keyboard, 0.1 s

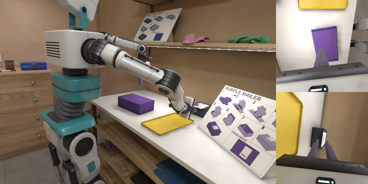R 408 378 1049, 63 24 74, 19 -97 15, 29. L 31 269 1203, 0 100 0, -70 0 -71, 0. Base. Camera 459, 1 26 96, 100 -5 0

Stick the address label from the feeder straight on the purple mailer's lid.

R> d5 f1 w6
